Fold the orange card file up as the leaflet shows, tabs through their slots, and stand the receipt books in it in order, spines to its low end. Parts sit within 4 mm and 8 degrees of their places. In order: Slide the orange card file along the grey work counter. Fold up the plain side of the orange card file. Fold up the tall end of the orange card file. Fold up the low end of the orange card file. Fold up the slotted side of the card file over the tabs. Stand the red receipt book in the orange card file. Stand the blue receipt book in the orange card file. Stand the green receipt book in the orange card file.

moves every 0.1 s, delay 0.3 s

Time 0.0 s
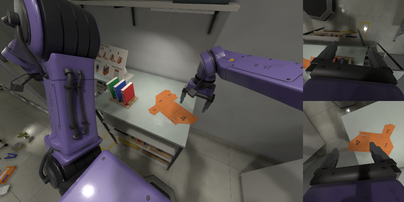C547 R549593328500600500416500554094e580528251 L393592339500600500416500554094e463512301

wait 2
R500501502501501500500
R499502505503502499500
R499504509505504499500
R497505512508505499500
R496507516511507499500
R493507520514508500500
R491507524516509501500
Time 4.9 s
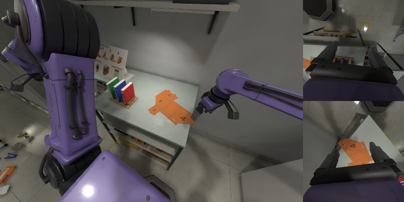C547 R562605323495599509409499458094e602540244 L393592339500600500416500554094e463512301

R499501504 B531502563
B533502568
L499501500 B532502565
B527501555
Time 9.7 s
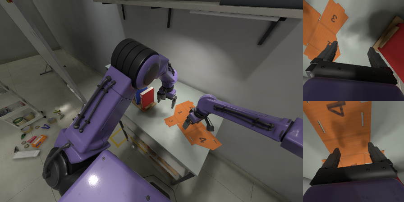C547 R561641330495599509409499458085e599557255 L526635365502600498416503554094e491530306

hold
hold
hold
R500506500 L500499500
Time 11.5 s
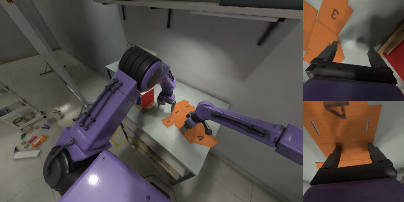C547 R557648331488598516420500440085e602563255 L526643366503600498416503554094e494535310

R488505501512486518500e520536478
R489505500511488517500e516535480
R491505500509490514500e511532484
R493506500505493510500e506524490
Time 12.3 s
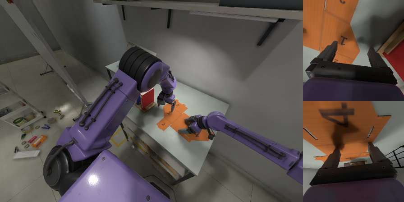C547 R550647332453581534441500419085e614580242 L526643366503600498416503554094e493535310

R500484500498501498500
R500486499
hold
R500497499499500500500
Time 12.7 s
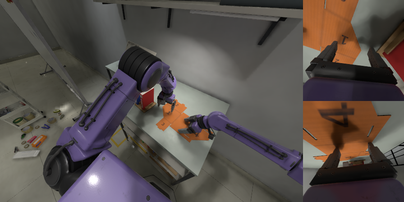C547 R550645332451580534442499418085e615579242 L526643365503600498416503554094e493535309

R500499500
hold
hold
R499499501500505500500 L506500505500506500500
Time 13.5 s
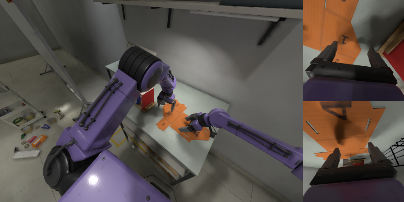C547 R550642332453582533441498420085e615576242 L526643366502600498417503555094e494535310

L507499506500506500500
hold
hold
hold
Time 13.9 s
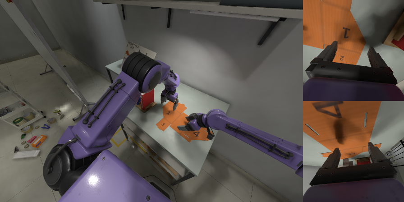C547 R550641333459582540429498430085e614572242 L532643370503600497427504568094e494540314

R499508500 L501508500
R499516500 L503515500
R499521500 L503519499
R500520501 L503517499
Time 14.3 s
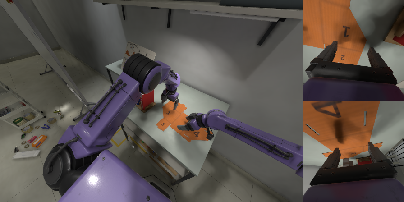C547 R550641334459582541427498431085e614572242 L533643371503600497428504569094e494540314

R500516500 L502511499
R500512499 L502506498
R500511499 L503503497
L505504496
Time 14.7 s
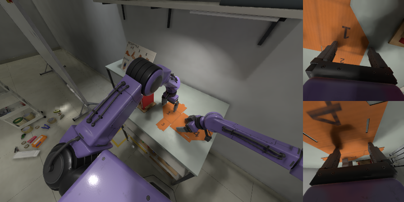C547 R549646334459582541428498431085e613574244 L534648371502600497428504569094e495544315

L506505495
L506505495
L505504496
L505501497498500499500
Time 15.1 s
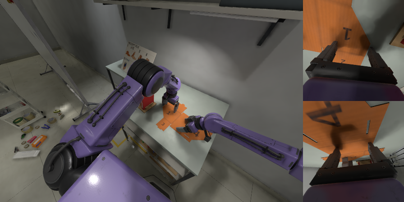C547 R550647335460581542428500431085e614575244 L535649371502600498428503569094e496545316

L505499497495500501500
L505496497493500503500
L504492497489501505500
L503489496487503506500
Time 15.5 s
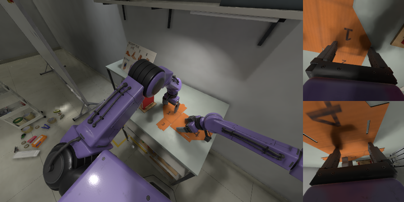C547 R550647334460581542428500431085e614574244 L535649370501600499428502570094e497544315

R500511499498499501500 L502484495487506502500
L502479494490509497500
L503474494492507490500e484483504
L505470494493504485500
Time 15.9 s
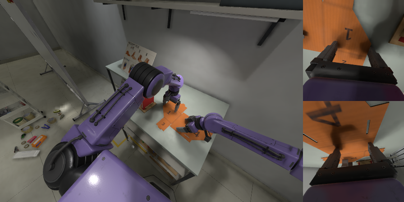C547 R550647334460581542427500431085e614574244 L535646369495599488430505571094e497548317

L509467493492498481500
L512464492490494478500
L514464491488493478500
L514465490487494480500
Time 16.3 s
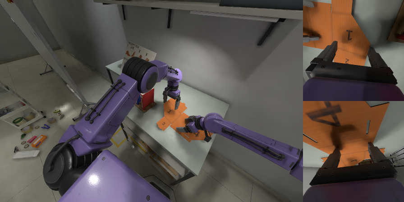C547 R550647334460581543427500431085e614574244 L535637368504598480436518575094e492544319

L515469489490496486500
L515474488493498491488
L519481489497500497500
L524487491501500501472
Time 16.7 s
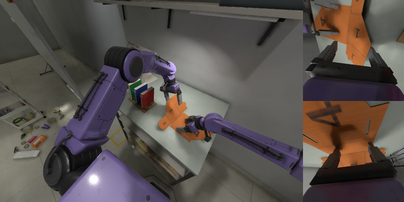C547 R550647334460581543427500431085e614574244 L539625365528591469438542566094e481537322

L531494497505500506500
L536500502509500510478
L538507508513500513500
L538512511515500515483
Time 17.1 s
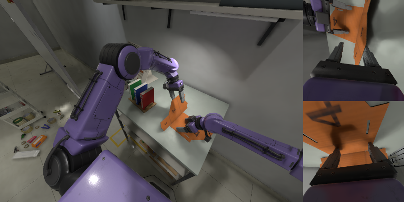C547 R550647334460581543427500431085e614574244 L545618361532589467439546565060e479534321

L534514512516500515500
L529514512516500515493
L520513510515500514500
L513511509514500512500e519520492
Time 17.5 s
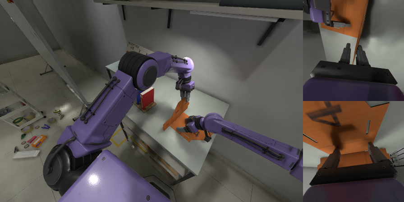C547 R550647334460581543427500431085e614574244 L557620363518596480434527570021e491539316

L506507507510500508500
hold
hold
hold
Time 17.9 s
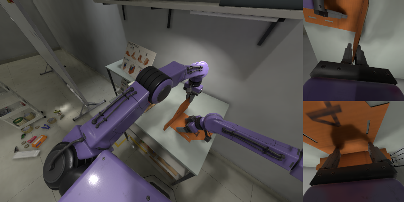C547 R550647334460581543427500431085e614574244 L563623365503600497431504573014e502548312

hold
hold
L501502502
L502503503
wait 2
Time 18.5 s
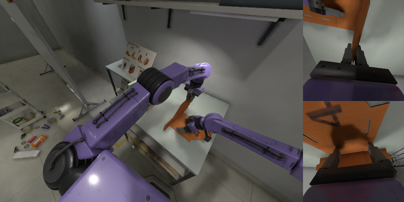C547 R550646334460581543427500431085e614574244 L564623366501600500431501573014e503549311

hold
hold
L501502502500500501486
hold
hold
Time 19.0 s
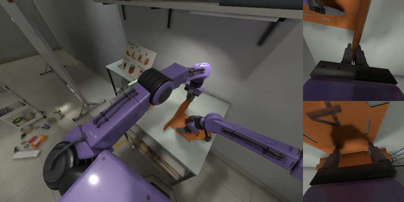C547 R550646334460581543427500431085e614574244 L564624366501600500431501573014e503550312

hold
L501502501499502500500
L503502499499508500500e497500503
L505502497499516500500
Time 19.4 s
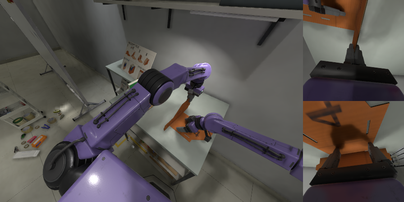C547 R550646335460581543427500431085e614574244 L564624366500600500431500573005e503550312

L507502493500525501500
L508502489500534501500
L508502484500544501500
L506502481500551501500
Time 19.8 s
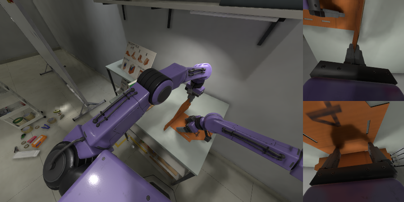C547 R550647334460581543427500431085e614574244 L565624365501600500439500579005e503550312

L503502479499555501500
L500502478499556501500
L496502479499556501500
L493502481500553501500
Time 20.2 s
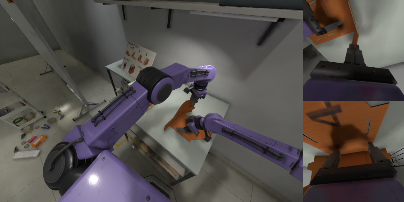C547 R550647335460581543427500431085e614574244 L567624359501600501485499599005e503548311

L491502484500547501500
L491502489500539501500
L493503494501528500500
L496503498502518498500
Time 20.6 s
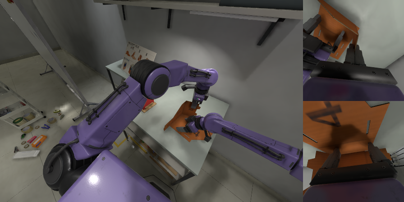C547 R550647335460581543427500431085e614574244 L566624352501600500546499589005e500542310

L499504501503509496500
R499507499 L501504502503504495500e491491502
R499498499 L501504502
R495487497496500496476e497486503
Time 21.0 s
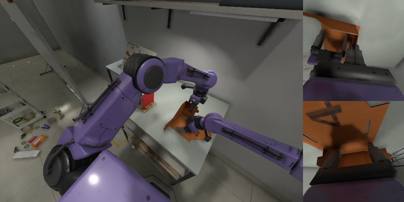C547 R550647335460581543427500431085e614575244 L564624348502600501571498570005e496537311

R487478493495501489500 L501504501501500498500
R478471490494502481467 L500504501
R469473487493501476500
R465476486493500473483
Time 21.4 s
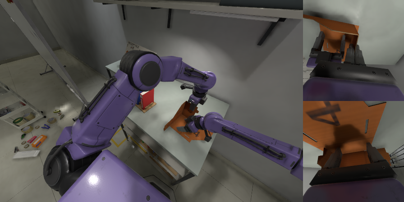C547 R549645333461583541427500431063e613573244 L564624348505600503572495569006e493535310

R464478486492498472500e444452532
R463478486493497472484e438458529
R463478486492497472500e433464525
R461479489493497474490e428471522
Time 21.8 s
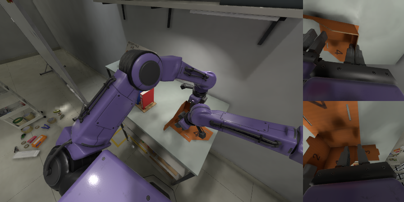C547 R539635329485593535429514431026e603556252 L564623348505600503573494568006e493535310

R456483496494498477500e427483520
R455493504495498483500
R461510508
R475525507
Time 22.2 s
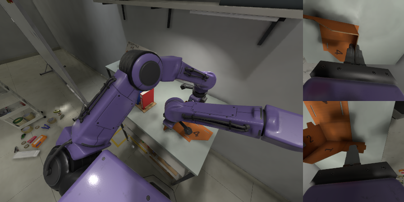C547 R527628325514595526438529427000e582544261 L564624348505600503573494568006e493535310

R494535499 L501504501
R510533490e506509504
R523523482e520499497
R533512479e530493492
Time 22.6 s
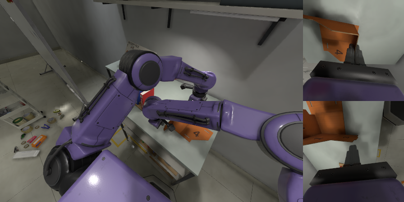C547 R515631327525594523442533425000e563545267 L564623348505600503573494568006e494535310

R542509483500500500500e535492489
R547508491e537495488
R548505501e536498488
R543500506
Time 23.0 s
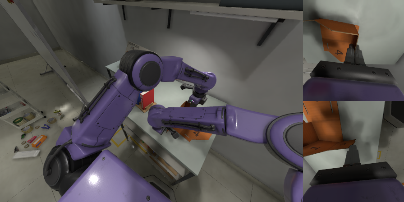C547 R522637322525594524442534426000e567545268 L564623348505600505573493568005e494535311

R534498510
R526498511
R518499511
R512499509
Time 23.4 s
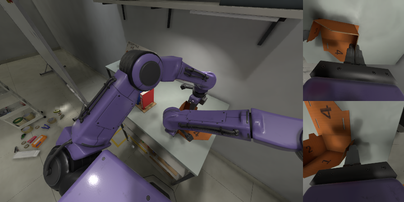C547 R536639321524594524442534426000e578544263 L564624348505600503573494568006e493535310

hold
hold
R501500501
hold
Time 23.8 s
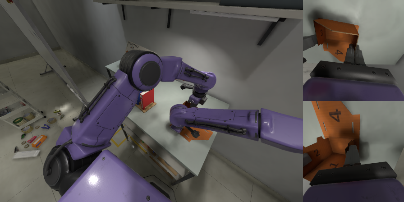C547 R542639324524594524442534426000e582545261 L564624348505600503573494568006e493535310

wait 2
L501505500501499499500
L502506499502498500500
L502508499503498501500
R500500499 L502510499504499502500
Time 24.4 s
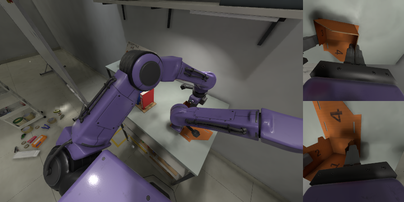C547 R543638324524594524442534426000e582545261 L564624348505600503573494568006e493535310

R502500492 L501510500503499501500
R507500484499500501500
R519500474497501504500e526495483
R531499470494502507510e540499475
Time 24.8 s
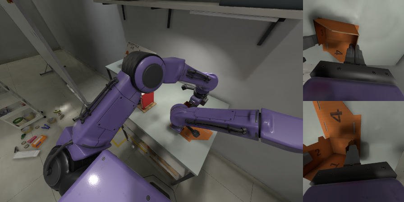C547 R543638324525594524442534426000e582545262 L565624347503600506573494568006e495535309

R544501475492503509509e549505469 L500510501
R553504483491503510504e549512468
R559507492492503509500e545517469
R561509496492503509511e540519471
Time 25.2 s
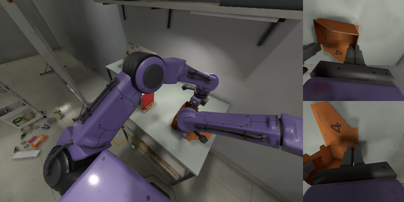C547 R549638316521596520440529425010e589543257 L565624348503600506573494569006e496535309

R562509499493503508500e535520472
R561509499493503508506e530520474
R559509499493502508500e525520477
R555508499493502507500e519518481
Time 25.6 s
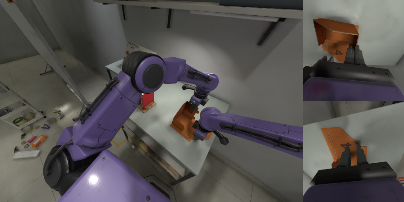C547 R568640312510599511435515425021e605547246 L565624348503600506573494569006e496535309

R545506499495502506500e514515486
R533505500496502504500
R519503501
R509502501499500501503
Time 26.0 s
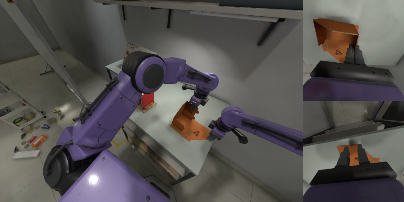C547 R587642311501600503432503426027e614554238 L565624348503600506573494569006e496535309

R503501501500500500500
hold
hold
hold
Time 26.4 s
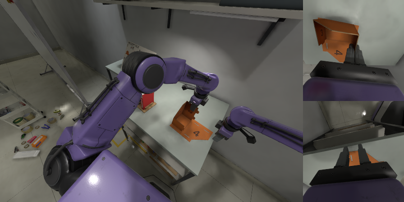C547 R594643311498600501432500427030e616557236 L565624348503600506573494569006e496535309

hold
hold
R500501502
R501501503
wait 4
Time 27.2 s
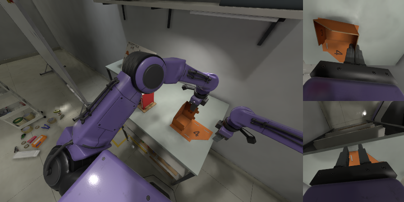C547 R594643311499600501431500427030e616557236 L565624348503600506573494569006e496535309

R500509501
R499516501
R499520501
R499517502
R500512503
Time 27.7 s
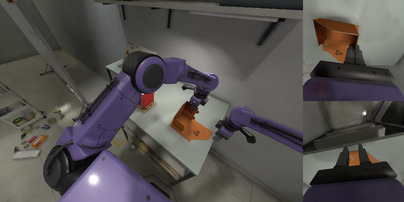C547 R594643311499600501431500427030e616557236 L565624348503600506573494569006e496535309

R499508503
R497505505
R494504507
R494503508
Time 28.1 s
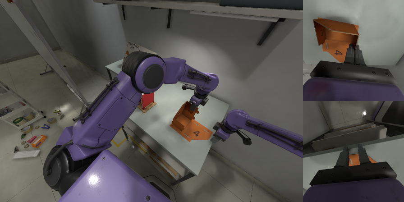C547 R593649312499600501431500427030e616559238 L565624348503600506573494569006e496535309

R495502506
R498501504503500501500
R498499504506500501500
R498495504510500500500e509499484
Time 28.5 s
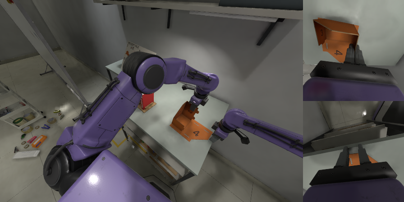C547 R592649313499600501431500427030e614559240 L565624348502600507573494569006e496535309

R497491505513501499500
R496486505513506502500
R495482505512510507500
R494481506511507515500
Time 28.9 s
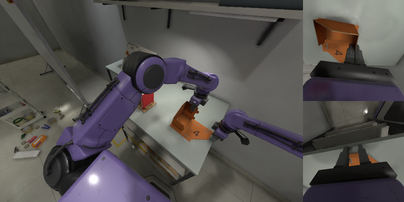C547 R592649313500600505431504428030e615559238 L565624348502600507572494569006e496535309

R492479508512502521496
R490476511513496524500
R487474513513494524485
R484473515514495521500
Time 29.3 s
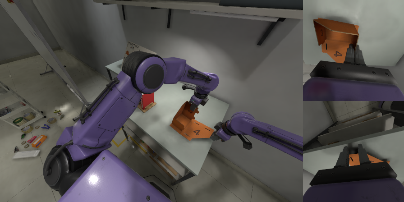C547 R591643314496598519425510434030e619557230 L565624348502600507572494569006e496535309

R481474515515497518486e508516481
R478476516515500515500e506515486
R476479516514500514500
R477483519513500512500
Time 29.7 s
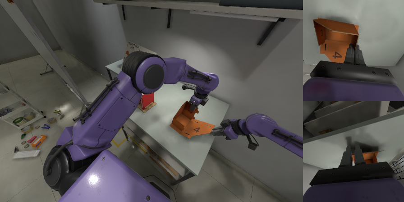C547 R587635317470590532427500431014e623563221 L565624348502600507572494569006e496535309

R478488521511500511500
R480493521508500508500
R482496520
R484497518
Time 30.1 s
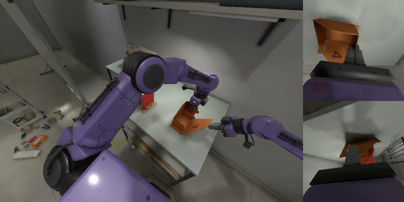C547 R580627322456577546428500431000e625567217 L565624348502600507572494569006e496535309

R487498516
R489498513
R492498511
R494498509
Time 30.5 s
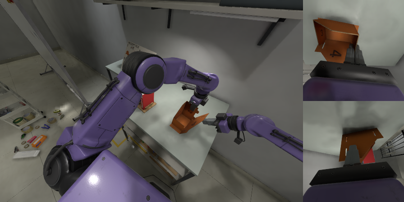C547 R573625328451571551428500431000e624569222 L565624348502600507572494569006e496535309

R495499507
R497499505
hold
hold
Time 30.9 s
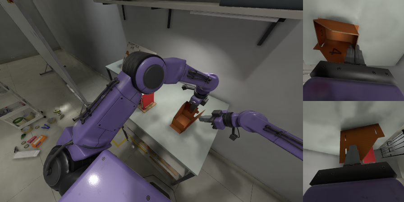C547 R570624332451570551428500431000e623568226 L565624348502600507572494569006e496535309

hold
R498501504
R495500507
R493500509e497502508
R494500509
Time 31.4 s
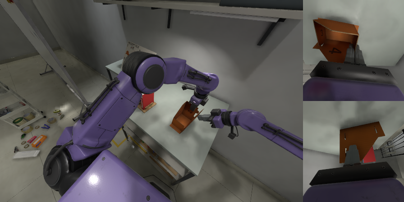C547 R569624333451570551428500431000e622567227 L565624348502600507572494569006e496535309

R495501508
R496501507
R496501506
R496500506
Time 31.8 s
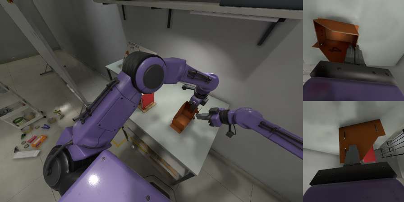C547 R567623335451570551428500431000e622568229 L565624348502600507572494569006e496535308

hold
R497500505
R497501504
hold
